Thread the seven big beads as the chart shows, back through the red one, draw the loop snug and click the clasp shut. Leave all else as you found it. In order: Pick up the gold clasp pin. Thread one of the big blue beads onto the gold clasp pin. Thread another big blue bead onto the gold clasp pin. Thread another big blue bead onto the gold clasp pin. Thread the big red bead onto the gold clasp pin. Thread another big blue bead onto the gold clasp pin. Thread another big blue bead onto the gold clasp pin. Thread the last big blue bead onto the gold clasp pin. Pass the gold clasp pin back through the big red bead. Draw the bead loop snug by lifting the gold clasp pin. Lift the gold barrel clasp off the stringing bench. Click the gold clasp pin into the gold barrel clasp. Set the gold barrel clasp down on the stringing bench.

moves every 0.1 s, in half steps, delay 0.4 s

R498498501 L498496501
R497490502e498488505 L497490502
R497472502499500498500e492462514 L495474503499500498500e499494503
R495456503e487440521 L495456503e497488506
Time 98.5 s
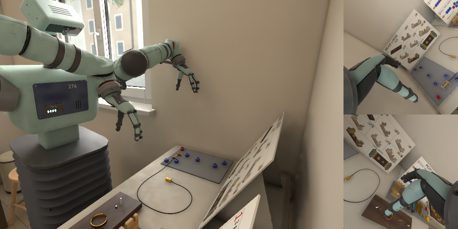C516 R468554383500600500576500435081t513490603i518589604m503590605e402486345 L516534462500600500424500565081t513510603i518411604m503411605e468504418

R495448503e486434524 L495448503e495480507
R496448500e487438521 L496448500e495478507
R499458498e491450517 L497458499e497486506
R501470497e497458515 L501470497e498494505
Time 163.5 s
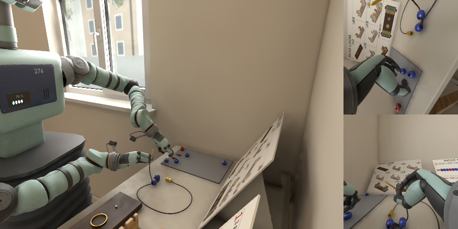C516 R482590406582541540557445439000t515531590i516542592m506538554e402577337 L495604443528591532426499568016t514481590i514441592m505464562e444536511

hold
hold
L498498497
hold
hold
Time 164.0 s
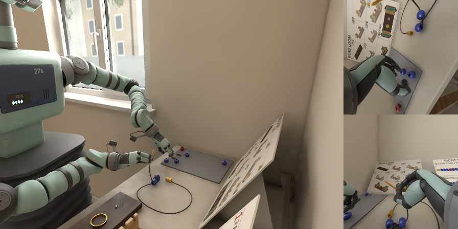C516 R482590406582541540557445439000t515531590i516542592m506538554e402577337 L495604443528591531426499568016t514481590i514441592m505464562e444536511

L499516498i500501499
L500534500t500496499i500504498m500500499
L500536500t500498500i500501500m500500501
L499526498t500497500i500503500m500499500
L499512498t500500501i500499501m500500501
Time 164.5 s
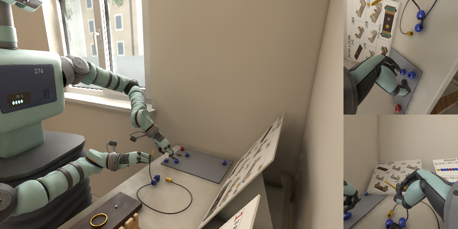C516 R482590406582541540557445439000t515531590i516542592m506538554e402577337 L495605443528591531426499568016t514481590i514441592m505464562e444538510

L499502498
Lt500501500
hold
Lt500497500i500502501
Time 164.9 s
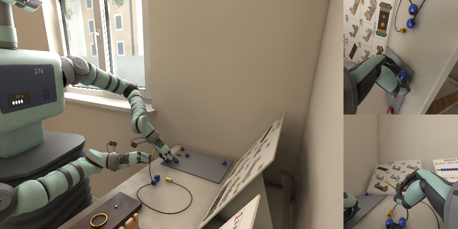C516 R482590406582541540557445439000t515531590i516542592m506538554e402577337 L496612443528591532426499568012t514478590i514443591m505463562e443542509

Lt500495500i500505500
hold
Lt500501500i500501500
Lt500499499i500502499m500500499
Lt501497498i501505498m500500497
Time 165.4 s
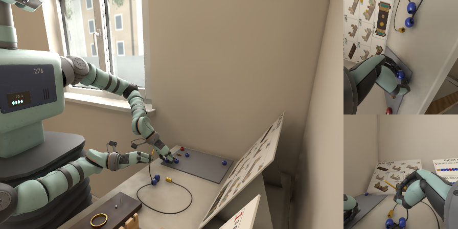C516 R482590406582541540557445439000t515531590i516542592m506538554e402577337 L496613443528591531426499568012t514478590i514443591m505464563e443542509

Rt500510495i503489491m500500499 L497492499t501494497i501506497
L495468496t501495498m500500497
L493444492497498502500t501496499i501504499m500500497
L490444487488490507500t500498500i500502500
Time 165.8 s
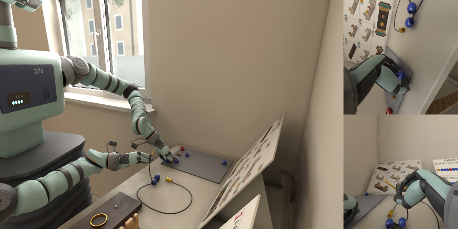C516 R482590406582541540557445439000t515531590i516542592m506538554e402577337 L496613443528591531426499568010t514477591i514445592m505464562e443542509

L488452482479482512500m500500497
L486456478476478514500
L485456477474476515500m500499499
L485456474473478513500
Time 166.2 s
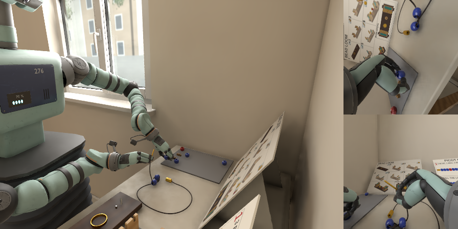C516 R482590406582541540557445439000t515531590i516542592m506538553e402577337 L495605442526592530425500566008t515476590i515446591m505464558e444538510

L484458475475478512500
L484458475476478514500e505484502
L484458475474478515500
L482458476474478515500
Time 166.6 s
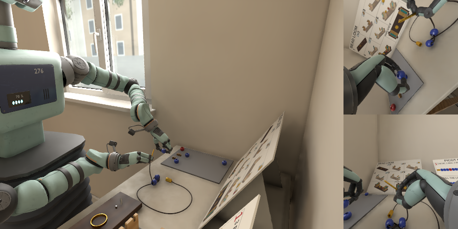C516 R482590406582541540557445439000t515531590i516542592m506538553e402577337 L492596437513598515415503553009t514476591i515445592m505463556e444535512

L482460476474478515500
L484462475473478513500
L484466475475478512500
L485474474476480514500
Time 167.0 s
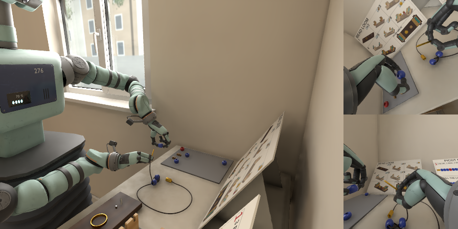C516 R482590406582541540557445439000t515531590i516542592m506538553e402577337 L488588431501600496407502537009t514476591i515445592m505463556e445532512

L486486471474480515500
L489504467474478515500
L491514468476480514500
L493512479485488506500
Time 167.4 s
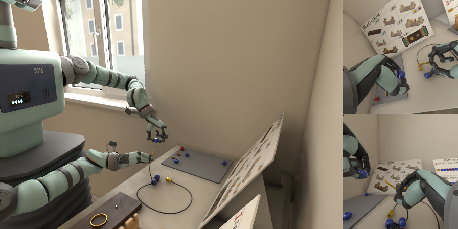C516 R482590406582541540557445439000t515531590i516542592m506538553e402577337 L485581426494598479403499523009t514476591i515445592m505463556e445532512

hold
hold
L497496499500500500500
L499498498
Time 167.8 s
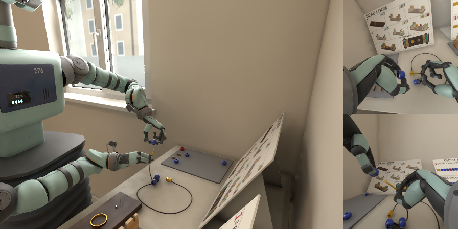C516 R482590406582541540557445439000t515531590i516542592m506538553e402577337 L483581419488591459401491508009t514476591i515445592m505463556e444537510

L505504493498506505500
L507512484497512511500
L503514480498510508500
L495514475
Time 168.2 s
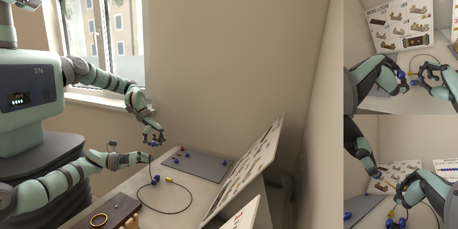C516 R482590406582541540557445439000t515531590i516542592m506538553e402577337 L482582418488589457401490507009t514476591i515445592m505463556e444539510

L490516474
L491516475
L494510485
hold
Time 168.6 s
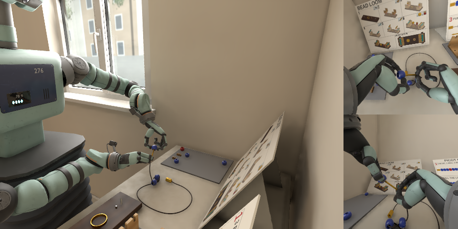C516 R482590406582541540557445439000t515531590i516542592m506538553e402577337 L483586414481588456402485513009t514476591i515445592m505463556e446541507

L496498497i501504499
Lt501496498i501504498m500501500
Lt500497499m500500499
L496498497502500499500t500499500i500501500m500500501
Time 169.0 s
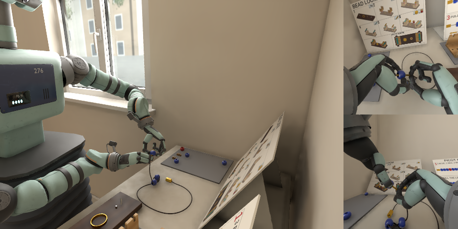C516 R482590406582541540557445439000t515531590i516542592m506538553e402577336 L482588411481588456402485513009t514476591i515445592m505463555e446544504

Rt500509496i503488490 L496498497508502498500t500501500i500499500m500500501
L498496497520504495500t500501500i500498500m500500501
L497496495531506494500t500502500i500498500
L497496495536508491500t499503500i499498500
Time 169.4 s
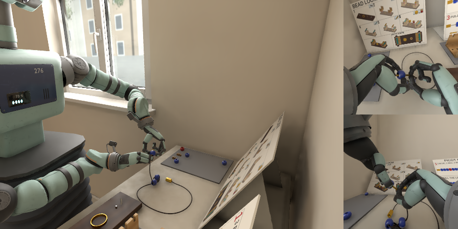C516 R482590406582541540557445439000t515531590i516542592m506538553e402577337 L482588411481588457402485513010t514476591i515446591m505463554e446544504

L497494495538510490500i499498500
L498494497539508492500t500501500m500500501
L497494499539508492500m500500502
L497492499538508490500m500501504
